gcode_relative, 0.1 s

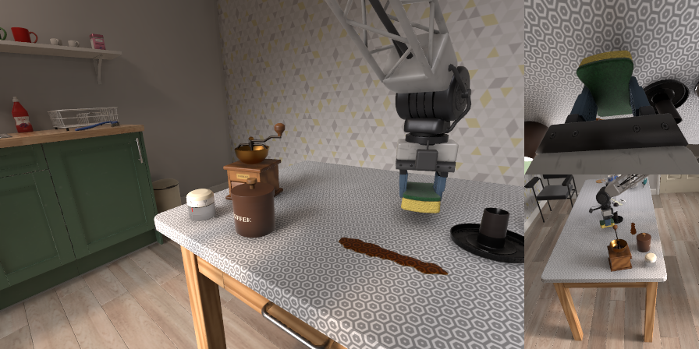R 925 630 56, 0 1 -100, 87 -49 0, 49. Camera 591 157 249, 3 96 -27, 100 -5 -6

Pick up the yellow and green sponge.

G91 G1 X-18.3 Y-7.7 Z7.4 A0.1 B-0.1 C-1.5 S47.3
